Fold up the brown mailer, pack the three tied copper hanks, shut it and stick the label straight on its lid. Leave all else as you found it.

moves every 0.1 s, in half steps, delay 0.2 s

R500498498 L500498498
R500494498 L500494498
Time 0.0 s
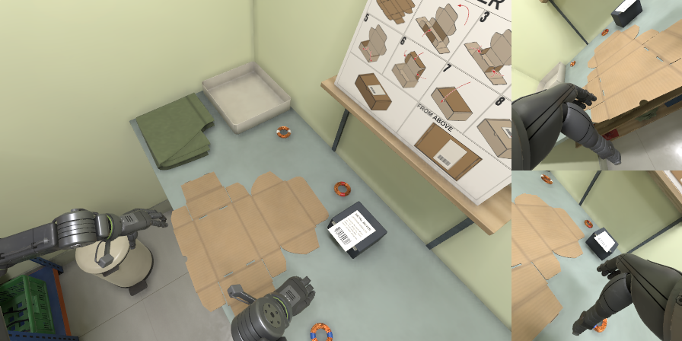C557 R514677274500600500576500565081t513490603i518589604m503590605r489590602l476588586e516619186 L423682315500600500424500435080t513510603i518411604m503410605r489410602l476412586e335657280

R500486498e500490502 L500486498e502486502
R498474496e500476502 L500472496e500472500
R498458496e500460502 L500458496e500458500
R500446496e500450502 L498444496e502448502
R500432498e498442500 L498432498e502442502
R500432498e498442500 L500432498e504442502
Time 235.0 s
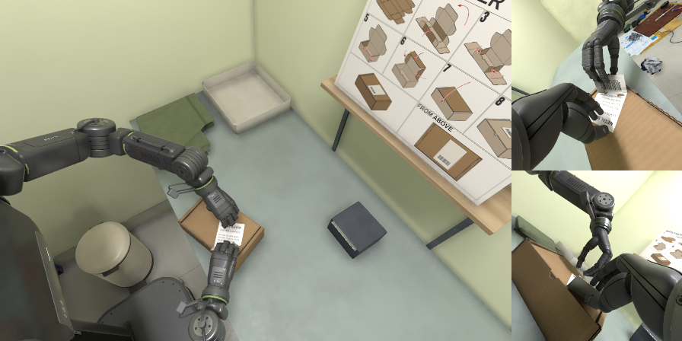C557 R474688305510574566511433574015t513525605i518553605m503553605r490550601l477555592e474650187 L468687327502600499426502567017t512475604i518445605m503446605r489445603l477444592e382648374

L442508501498476500500
Rr500502501 L464516501
Rr500502501 L482524500
Rr499503501 L492526499500498502500
L496520500
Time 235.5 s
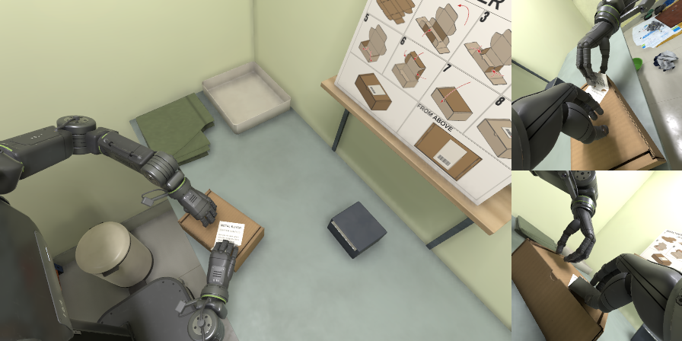C557 R474688305510574566511433574015t513525605i518553605m503553605r490551602l477555592e474650188 L456689328503600498415503553017t512475604i518445605m503446605r489445603l477444592e370649376

hold
hold
Rt500504500i500498500m500497500r500498500l500497500
Rt500506500i500496500m500495500r500495500l500494500
Rt500506500m500495500
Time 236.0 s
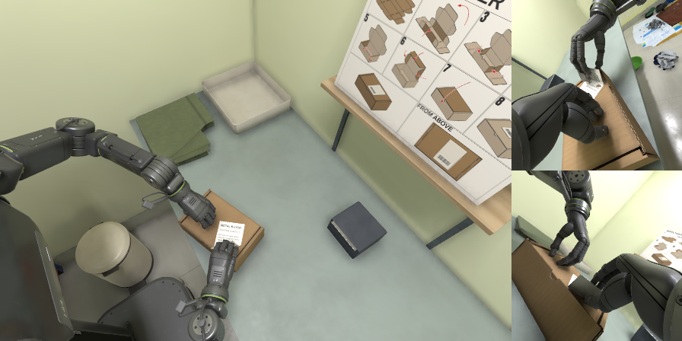C557 R474688305510574566511433574015t513525605i518553605m503553605r489553602l477555592e474650188 L455692328502600498415502553017t512475604i518445605m503446605r489445603l477444592e369650375

Rt500506500i500496500m500495500r500495500l500494500
Rt500506500i500496500m500495500r500495500l500494500
Rt500505500i500496501m500495500r500495500
Ri500495500m500495499r500495500
Ri500494499m500499499
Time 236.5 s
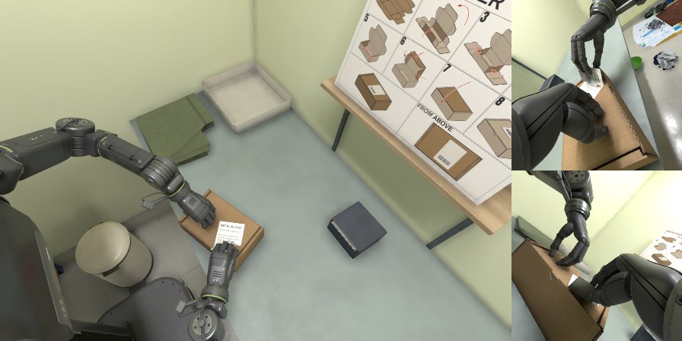C557 R474688305510574566511433574000t513534605i518548605m503546606r489546602l477546592e474650188 L455692328502600498415502553017t512475604i518445605m503446605r489445603l477444592e369650375

Rt500508497i500497498m500498498r500496500l500497500
Rt501515494i499496498m500497498
Rt502519492i499494497m500495498
Rt502516494
Ri500492497m501494497
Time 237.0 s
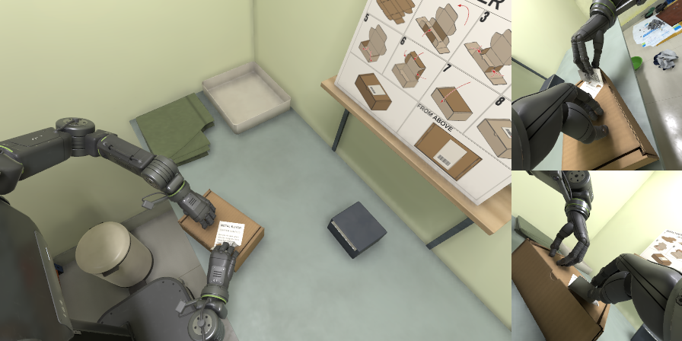C557 R474688305510574566511433574000t513536605i518545605m503545605r489540602l476542592e474650188 L455692328502600498415502553017t512475604i518445605m503446605r489445603l477444592e369650375

hold
hold
R498496502
R498492502 L498502498
R498488504
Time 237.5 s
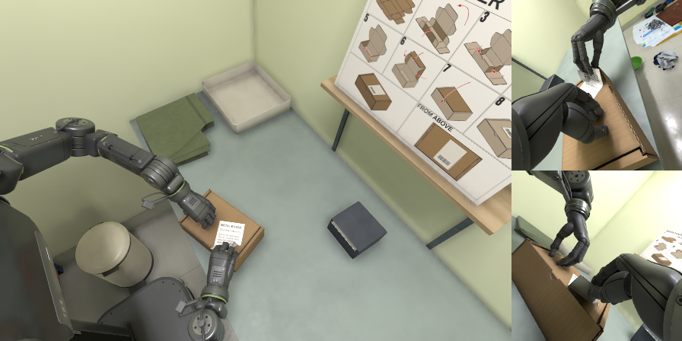C557 R474688305510574566511433574000t513537605i518546605m503546606r489540602l477542592e474650188 L455692328502600498415502553017t512475604i518445605m503446605r489445603l477444592e369650375

R500486504
R499486506
R499486506
R499486508 Lt501500501
R499486508
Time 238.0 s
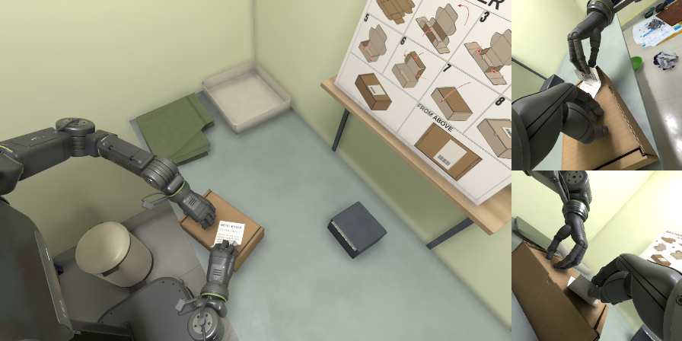C557 R474686306510574566511433574000t513537605i518546605m503546606r489540602l477542592e476648189 L455692328502600499415502553017t512476604i518445605m503446605r489445603l477444592e369650375

R499486508
R499484508 L498502500
R499486510
R499486508 Lt502501500
R499490506
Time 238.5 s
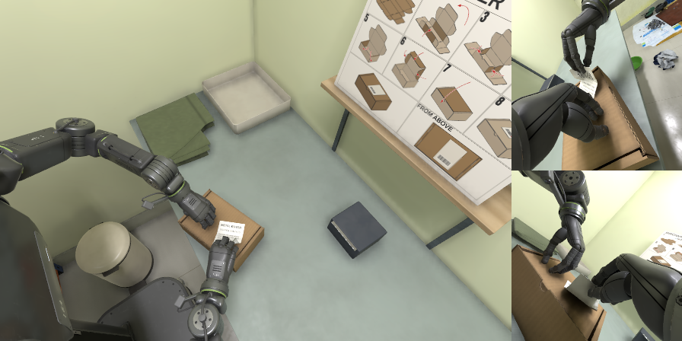C557 R474683307510574566511433574000t513537605i518546606m503546606r489540602l477542592e478647190 L455692328502600499415502553017t512475605i518445605m503446605r489445603l477444592e370650375

hold
R498498502
hold
hold
R498494502
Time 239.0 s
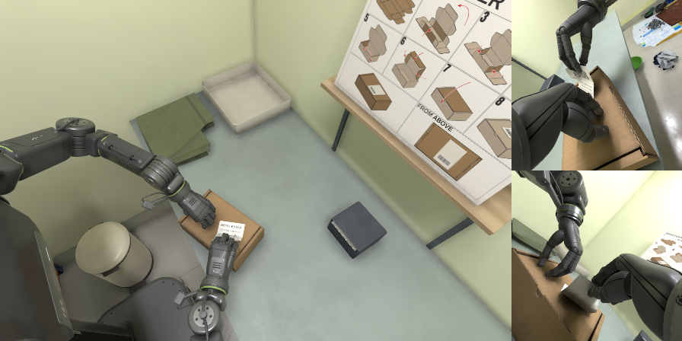C557 R474682308510574566511433574000t513537605i518546606m503546606r489540602l477542592e479646191 L455692328502600499415502553017t513475605i518445605m503446605r489445603l477444592e370650375

R498486502
R498482504
R498480504
R500476502 Lt501502500
R500476500
